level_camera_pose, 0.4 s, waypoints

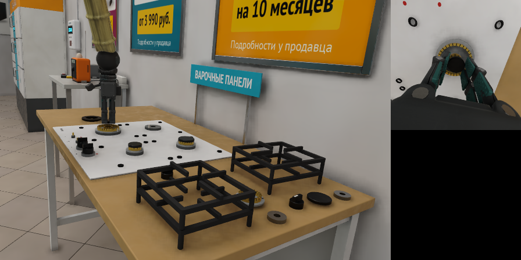R -332 278 1210, 0 100 0, -31 0 95, 35. Base. Camera 344, 2 24 97, 100 -7 0
R417570553500600500469500595035 B500500500

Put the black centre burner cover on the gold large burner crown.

R417570553500600501469500595026
